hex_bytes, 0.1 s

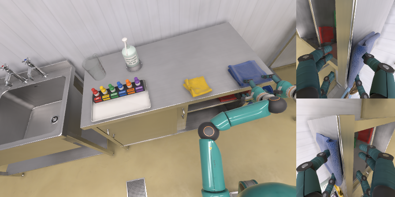R 539 776 489, -24 61 75, 11 79 -61, 71, tips 0 -47 145, 12 41 147, -12 41 147. L 436 775 471, -2 62 78, -12 -78 61, 70, tips 0 46 146, 12 -41 147, -12 -41 147. Base. Camera 1665, -15 85 51, 98 18 0

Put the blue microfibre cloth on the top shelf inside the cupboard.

7FA8067F08577FD7FC7F78008108008007F38018007EA8007FF7FE7F57B07FB8028158007F38008008167FE8008177FE800800800
